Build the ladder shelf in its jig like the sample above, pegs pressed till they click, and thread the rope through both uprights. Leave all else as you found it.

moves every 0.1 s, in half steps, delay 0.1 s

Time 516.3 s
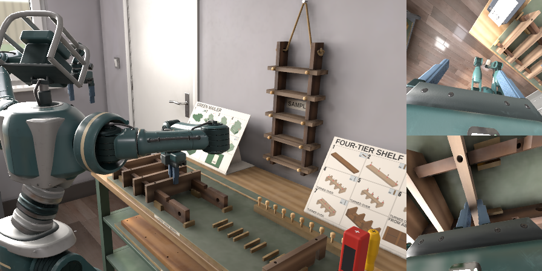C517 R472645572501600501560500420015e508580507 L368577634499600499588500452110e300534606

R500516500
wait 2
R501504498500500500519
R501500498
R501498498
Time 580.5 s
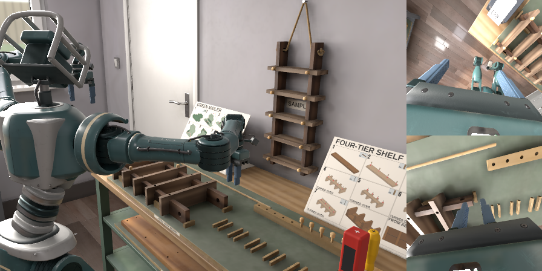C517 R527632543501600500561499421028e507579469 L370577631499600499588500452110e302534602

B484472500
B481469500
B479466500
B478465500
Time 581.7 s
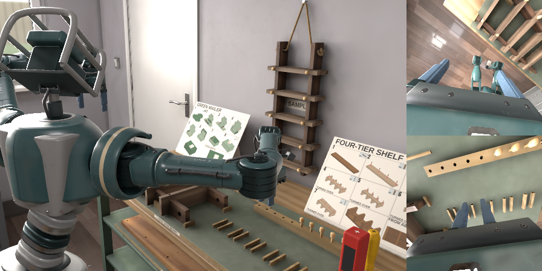C517 R550632503500600500561500421028e530579430 L393577591499600499588500452110e325534563

B496493500
hold
hold
hold
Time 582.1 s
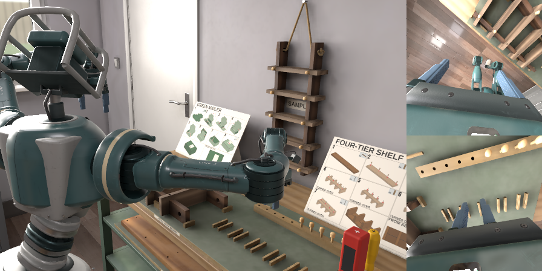C517 R552632501501600500561500421028e531579429 L394577588499600499588500452110e326534561

hold
hold
R519506511
R541512524
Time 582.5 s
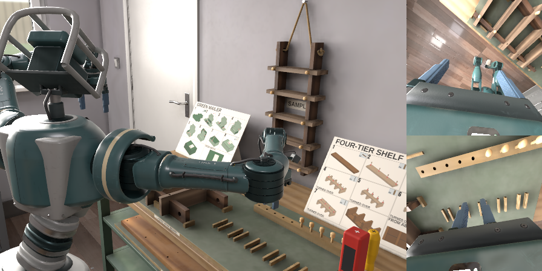C517 R553632501501600500561500421028e531579430 L394577588499600499588500452110e326534561

R561520534
R573524534500502500500
R581526515
R579526496
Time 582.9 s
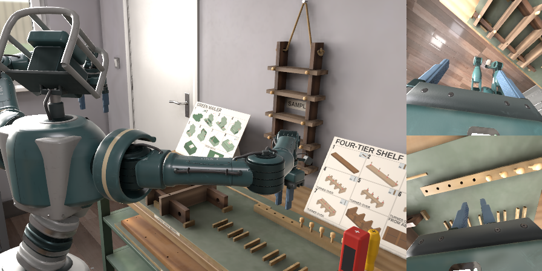C517 R568637507500600500560500420028e534579441 L394577588499600499588500452110e326534561

R563520479
R545514475
R524506484
hold
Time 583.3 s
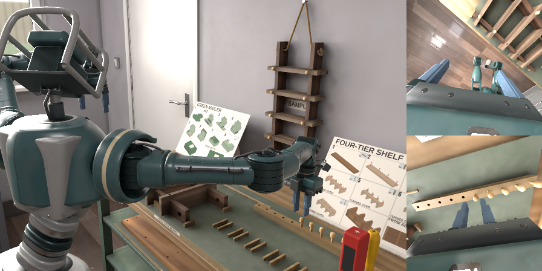C517 R578640503500600500560500420028e534580443 L394577588499600499588500452110e326534561

hold
R500500500
R500502500500500500494
R502514501
R502526501503500499500
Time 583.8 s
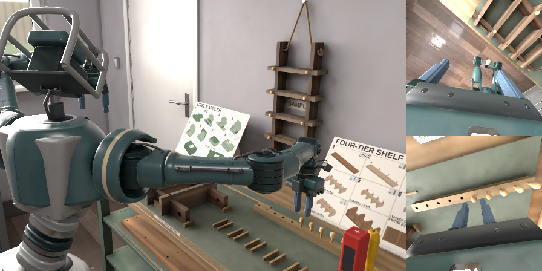C517 R578640503500600500560500420023e534580443 L394577588499600499588500452110e326534561

R500532500
R500528500500500500500
R500516500
R499506502
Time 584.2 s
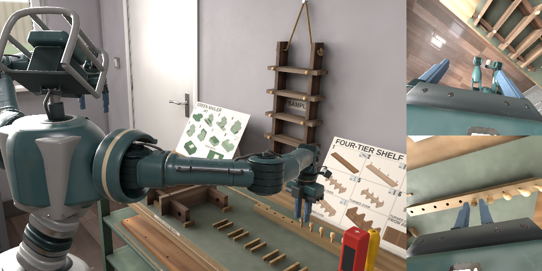C517 R578646504500600500560500420022e534582443 L394577588499600499588500452110e326534561

R500500500
R500500500500500500478
hold
hold
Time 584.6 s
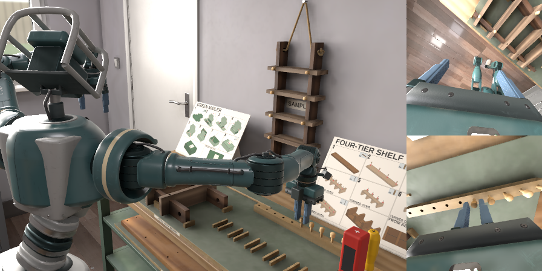C517 R578647504500600500560500420014e534582443 L394577588499600499588500452110e326534561

hold
hold
hold
R500474500
R499450502
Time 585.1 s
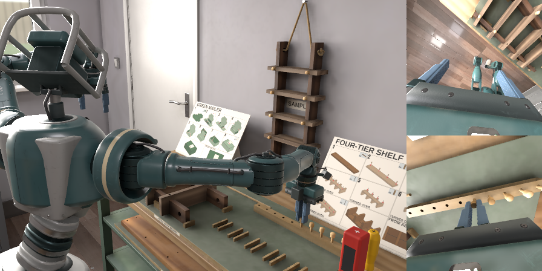C517 R578645504500600500560500420012e534581443 L394577588499600499588500452110e326534561

R490442506
R477450512
R456464523
R438478535e498488499
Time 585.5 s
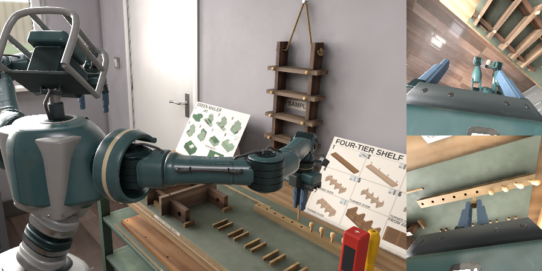C517 R573634506501600501560500420012e534579442 L394577588499600499588500452110e326534561

R420482546e500486504
R408482550
R404482553
R404480553
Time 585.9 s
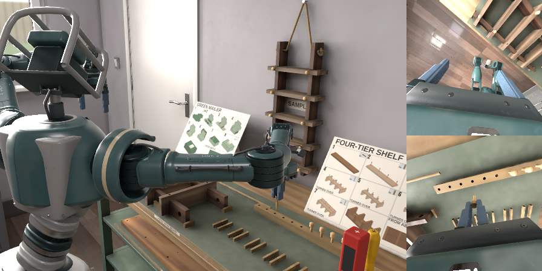C517 R555631516501600500560500420012e534577444 L394577588499600499588500452110e326534561

R405480551
R404480553
R404484553
R404488553
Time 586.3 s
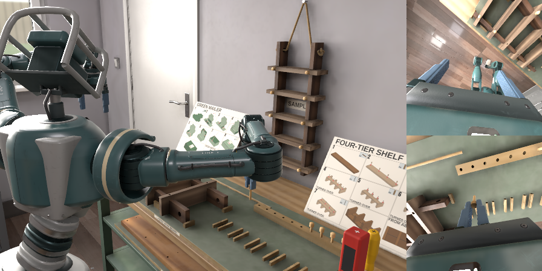C517 R534627527501600500560500420012e535575452 L394577588499600499588500452110e326534561

R404492553e496482562
R404496553
R405498555500500500500
R403500554
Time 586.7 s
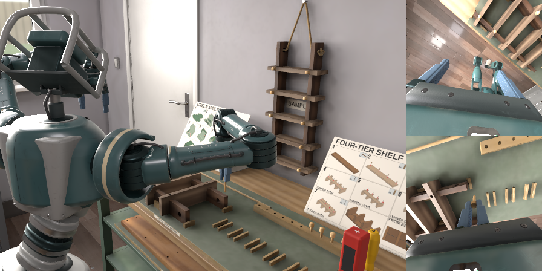C517 R514625539501600500560500420012e533572466 L394577588499600499588500452110e326534561

R404500553
R404502553
R405502555
R405500555
